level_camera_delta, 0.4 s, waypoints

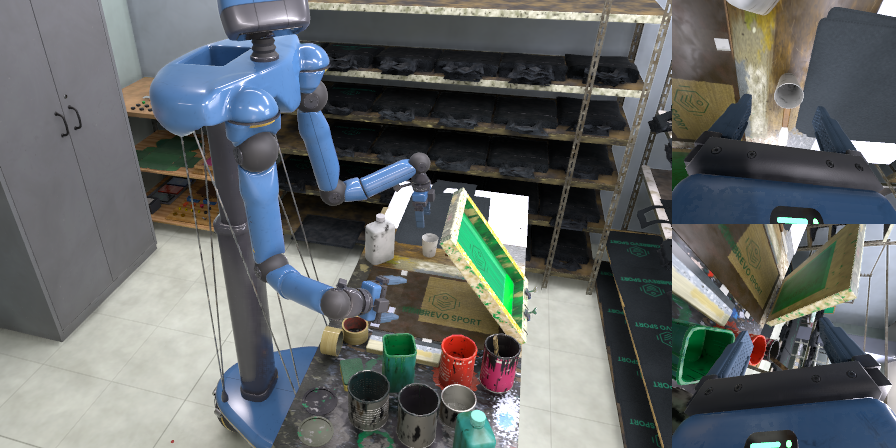R 144 982 1177, 74 39 55, 21 -91 36, 94. L 302 1087 1763, 12 99 -3, 35 -2 94, 86. Base. Camera 1255, -1 53 85, 100 2 0

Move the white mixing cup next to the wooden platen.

R499500500 L531562504503493514500 B500500500
